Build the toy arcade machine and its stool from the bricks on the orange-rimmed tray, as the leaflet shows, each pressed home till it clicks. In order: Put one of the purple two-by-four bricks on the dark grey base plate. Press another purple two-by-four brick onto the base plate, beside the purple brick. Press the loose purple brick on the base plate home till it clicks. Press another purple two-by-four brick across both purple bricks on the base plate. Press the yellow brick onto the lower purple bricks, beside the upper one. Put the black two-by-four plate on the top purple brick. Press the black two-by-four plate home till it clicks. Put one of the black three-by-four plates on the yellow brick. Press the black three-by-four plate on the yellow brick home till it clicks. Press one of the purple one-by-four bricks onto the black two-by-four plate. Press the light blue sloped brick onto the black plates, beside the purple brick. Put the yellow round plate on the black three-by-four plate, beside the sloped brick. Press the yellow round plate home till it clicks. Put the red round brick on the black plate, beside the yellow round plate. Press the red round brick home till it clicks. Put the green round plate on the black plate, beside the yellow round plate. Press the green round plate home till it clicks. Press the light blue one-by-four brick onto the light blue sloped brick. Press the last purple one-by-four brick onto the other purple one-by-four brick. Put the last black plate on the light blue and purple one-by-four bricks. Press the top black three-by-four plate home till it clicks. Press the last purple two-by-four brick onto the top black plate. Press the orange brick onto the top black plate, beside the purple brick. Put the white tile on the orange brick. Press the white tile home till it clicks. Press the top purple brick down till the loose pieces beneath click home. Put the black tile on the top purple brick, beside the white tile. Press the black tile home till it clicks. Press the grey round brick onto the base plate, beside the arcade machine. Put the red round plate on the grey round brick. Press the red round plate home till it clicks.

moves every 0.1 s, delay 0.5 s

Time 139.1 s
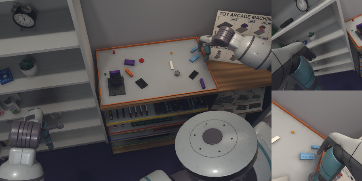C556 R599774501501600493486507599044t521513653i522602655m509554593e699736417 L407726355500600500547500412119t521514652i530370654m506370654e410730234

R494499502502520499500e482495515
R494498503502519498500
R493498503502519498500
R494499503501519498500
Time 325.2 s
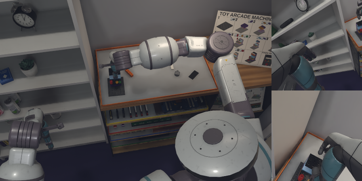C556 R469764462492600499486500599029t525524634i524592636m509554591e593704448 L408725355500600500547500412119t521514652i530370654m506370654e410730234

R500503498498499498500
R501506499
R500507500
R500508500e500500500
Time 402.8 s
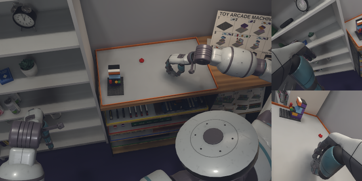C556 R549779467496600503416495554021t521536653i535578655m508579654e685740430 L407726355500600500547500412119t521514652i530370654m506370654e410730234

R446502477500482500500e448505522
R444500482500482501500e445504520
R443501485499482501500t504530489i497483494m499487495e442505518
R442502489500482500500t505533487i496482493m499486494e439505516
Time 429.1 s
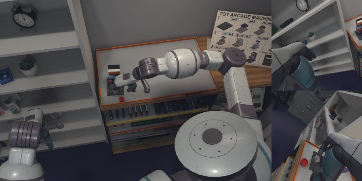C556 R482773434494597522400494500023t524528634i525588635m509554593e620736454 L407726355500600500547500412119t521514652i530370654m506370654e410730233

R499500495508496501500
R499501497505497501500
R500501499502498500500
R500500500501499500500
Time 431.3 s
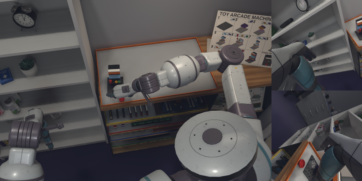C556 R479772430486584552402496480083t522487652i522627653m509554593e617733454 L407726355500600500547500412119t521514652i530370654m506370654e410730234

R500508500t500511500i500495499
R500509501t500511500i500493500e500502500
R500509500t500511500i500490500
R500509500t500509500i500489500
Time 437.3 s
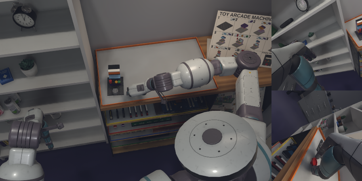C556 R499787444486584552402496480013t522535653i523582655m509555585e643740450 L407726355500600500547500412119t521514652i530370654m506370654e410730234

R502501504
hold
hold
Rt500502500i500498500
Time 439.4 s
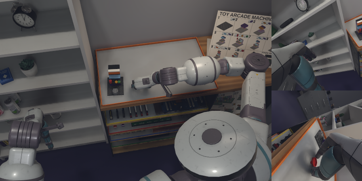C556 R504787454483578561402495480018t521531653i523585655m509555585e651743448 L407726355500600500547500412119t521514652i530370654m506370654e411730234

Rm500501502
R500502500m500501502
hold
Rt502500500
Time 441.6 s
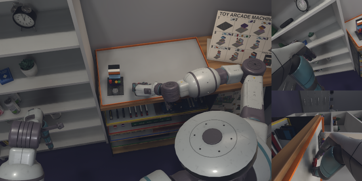C556 R504788453479558579403494478014t520532653i523580654m509554588e651750447 L407726355500600500547500412119t521514652i530370654m506370654e410730234

R500496501498500502500m500501498
R499494502494500502500m500501499
R499494503490500500500t501505499i500497500m500501501
R499494503486500497500m500500503
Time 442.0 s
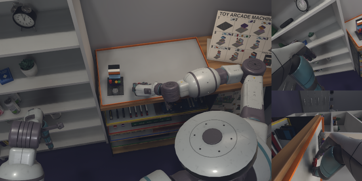C556 R504788453479558579403494478014t520533653i523580654m509554583e651750447 L408726355500600500547500412119t521514652i530370654m506370654e410730234

R499494503483500495500
R499494503482500495500t501504499i501495499m500500502e498477502
R499494503481500495500
R499495504481500494500i501494499
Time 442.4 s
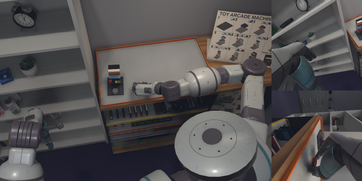C556 R504787454478562576403492479014t521533653i523581654m509555581e652749447 L407726355500600500547500412119t521514652i530370654m506370654e410730234

R499495504481500494500t500505499
R499497504481500495500t500506499i501494499m500500499
R499497504481500495500t500507499m500500498
R499497504481500495500t500506499e492494502
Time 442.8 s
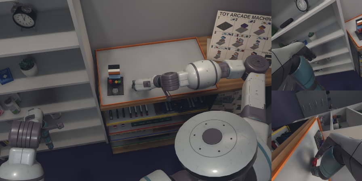C556 R504786454482578560402493480014t521533653i523582655m509555584e651741448 L407726355500600500547500412119t521514652i530370654m506370654e410730234

R498498504481500495500e488496503
R498498505481500494500t501506499i501493498m500500499e489499503
R499500504481500494500i501494498e485504504
R498499505482500495500e485504504
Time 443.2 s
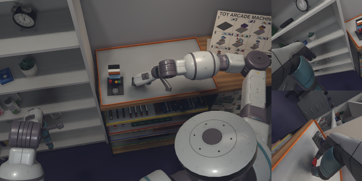C556 R504785455488592537402495482014t521533653i523581655m509555584e649737449 L407726355500600500547500412119t521514652i530370654m506370654e410730234

R499502504482500495500i500494499
R499500505482500495500m500500499
R499501504481500494500
R499501504481500494500
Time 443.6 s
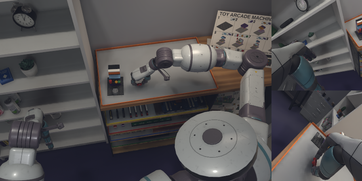C556 R504784455495599512402497483014t521533653i524581655m509555582e644736450 L407726355500600500547500412119t521514652i530370654m506370654e410730234

R498502504482500494500
R498503504482500494500e482508502
R499503504482501494500e482508502
R499504504482501495500e482510502
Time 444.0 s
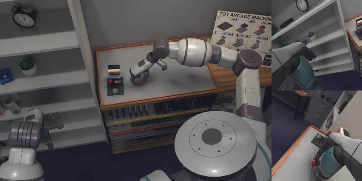C556 R504784456501599487401499483014t521533653i523581655m509555581e638740452 L407726355500600500547500412119t521514652i530370654m506370654e411730233

R499504504482500495500e480513502
R499505503482500495500e479513502
R499505503482500494500
R499505502484500495500
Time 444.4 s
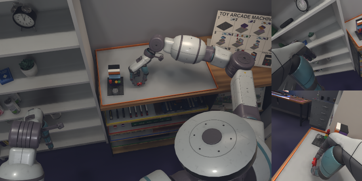C556 R503785456509592462402502483014t521533653i523581655m509555581e631743453 L407726355500600500547500412119t521514652i530370654m506370654e411730233

R499504502486500496500
R500503502490500497500t500506499i501494499
R500502501493500497500t500504499i501496499m500500502
R500501500495500498500m500500503
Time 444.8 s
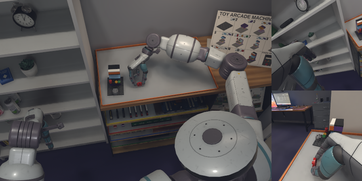C556 R503785457514579440402504482014t521533653i523581655m509555581e624749453 L407726355500600500547500412119t521514652i530370654m506370654e410730234

Rt500504499
Rm500500502
hold
hold
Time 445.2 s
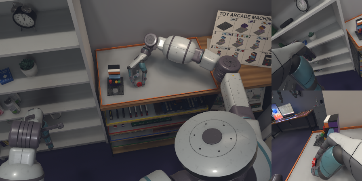C556 R503786457518566427402506481014t521533653i523581655m509555581e619753453 L407726355500600500547500412119t521514652i530370654m506370654e410730234

R500501500
R500503500
R500503501
R499503502
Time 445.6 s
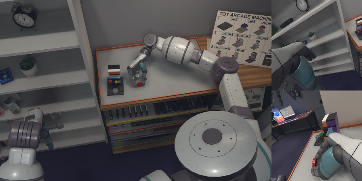C556 R503786457518564425402506481014t520533653i523581655m509555584e618754453 L407726355500600500547500412119t521514652i530370654m506370654e410730234

R499502502
R499502502
R499502503
R499502503
hold
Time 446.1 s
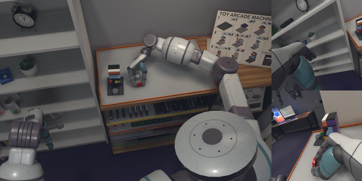C556 R503787457518564425402506481014t520533653i523581655m509555584e618754453 L407726355500600500547500412119t521514652i530370654m506370654e410730234

hold
hold
Rt500506499i500496499
Rt500505499
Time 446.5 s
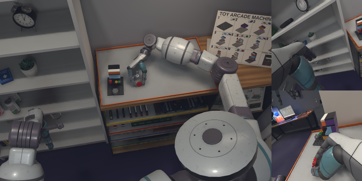C556 R503788458518564425402506481015t520533653i524581655m509555584e617754453 L408726355500600500547500412119t521514652i530370654m506370654e410730234

R500500501t500501500i500499500
Rt500499500i500501500
hold
Rt500499500i500501500
Rt500499500i500502500
Rt500497500i499504500
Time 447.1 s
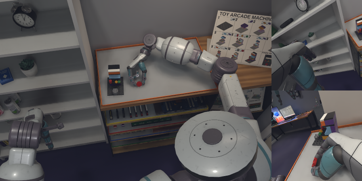C556 R503788458518564425402506481015t520532653i524581655m509555584e617755453 L408726355500600500547500412119t521514652i530370654m506370654e410730234

Rt501494500i499509500m500500503
Ri498511500m500499505
Rt501497500i498511500m499500506
Ri498509500m499500505
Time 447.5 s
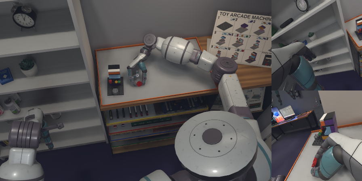C556 R503788459518564425402506481017t520531653i524582655m509555584e617754453 L407726355500600500547500412119t521514652i530370654m506370654e410730234

Ri498507500m500500504
hold
Ri498504500m500500501
hold
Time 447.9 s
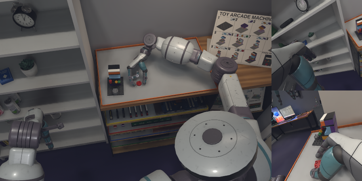C556 R503788459518564425402506481026t521525653i523589655m509554589e617754453 L408726355500600500547500412119t521514652i530370654m506370654e410730234

Ri498503500
R499502500
hold
R499497500e500494501
R499488500
R499480500504499501500i499501500
R500476500509497503500i500498500
R500479500514496505500i500497500
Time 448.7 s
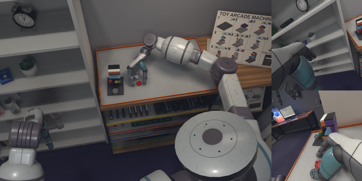C556 R503788458518564425402506481027t521525653i522592654m508554592e617754453 L408726355500600500547500412119t521514652i530370654m506370654e410730234

R500484500517495507500e509480501
R500489500518495507500i500498500
R500491500518495508500
R500493499518495508500
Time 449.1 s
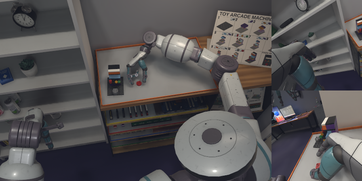C556 R503782459519568429402506480028t521525653i521594655m508554593e617750454 L407726355500600500547500412119t521514652i530370654m506370654e410730233

R501494500518495508500
R501494500518496508500e516489499
R501495499518496509500e517489499
R501494499517496509500
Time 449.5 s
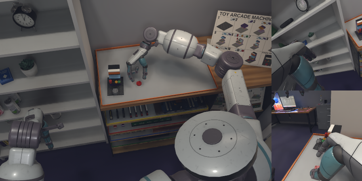C556 R502777459516584449403502474027t521525653i522592655m508554593e621743454 L407726355500600500547500412119t521514652i530370654m506370654e410730234

R501495499516496509500
R501496500514497508500
R501497500512497507500
R501497500509498505500
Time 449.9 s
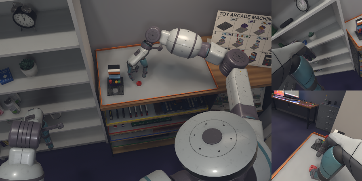C556 R502775460508596473405499468027t521525653i522592655m508554593e628739453 L407726355500600500547500412119t521514652i530370654m506370654e410730234

R500498499506499504500
R500499499504499503500
R500500500
R500500501500500500500
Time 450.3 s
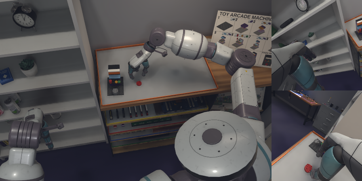C556 R502774461499600493407496463027t521525653i522592655m508554593e634738452 L407726355500600500547500412119t521514652i530370654m506370654e410730233

hold
hold
Rt500498500i500501500
Rt500490501i500509501
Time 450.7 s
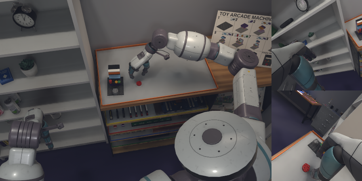C556 R502773461495600500408495462027t521525653i522592655m508554593e636738452 L407726355500600500547500412119t521514652i530370654m506370654e410730234

Rt500480502i499524502
Rt500470500i499528500
Rt501475499i500526497
Rt501485498i501515496
Rt501490497
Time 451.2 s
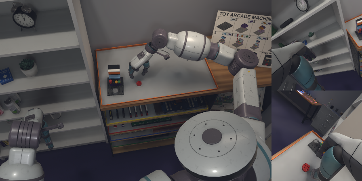C556 R502773461495600499408495462028t521524653i522592655m508554593e636738452 L407726355500600500547500412119t521514652i530370654m506370654e411730233

Rt500494498
hold
hold
hold
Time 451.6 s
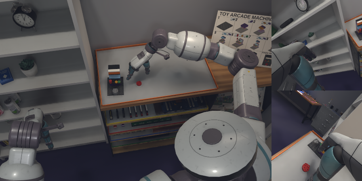C556 R502773461495600499408495462074t521493654i521622655m508554593e636738452 L407726355500600500547500412119t521514652i530370654m506370654e411730233

hold
hold
hold
hold
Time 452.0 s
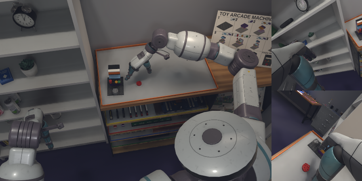C556 R502773461495600499408495462084t522486652i522628653m508554593e636738452 L407726355500600500547500412119t521514652i530370654m506370654e411730233

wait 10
R500502500t500507502i500498501
R501503499t500510501i500495501
R501504499500501500500t500513501i500492501e504498499
R501504499t500512500i500491500
R501505498t500511500i500490500
R501507498t500511500i500490500
R501508498500501500500t500510499i500490500
R501508498t500510493i499489497
R501508498500501500500t501512485i500489491
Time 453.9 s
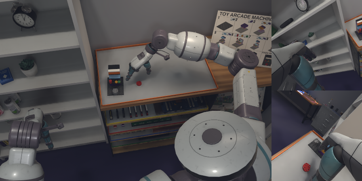C556 R502774461495600499407495463069t522498653i522621655m508554593e637738452 L407726355500600500547500412119t521514652i530370654m506370654e410730234

R501508499t502510482i502490486
R500508499500501500500t502506488i503491484
R500508499t501505493i503491489
R500507499t500507498i502491495
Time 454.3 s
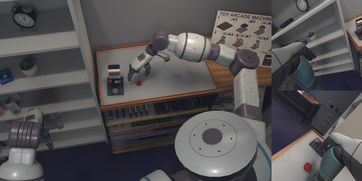C556 R503777460495600499407495463049t522511653i522608654m508554593e638739452 L407726355500600500547500412119t521514652i530370654m506370654e410730234

R501507499t500510499i501490499
R501507499i500495500
R501507500500501501500t500505500i500495500
R500506500t500500499i500497500
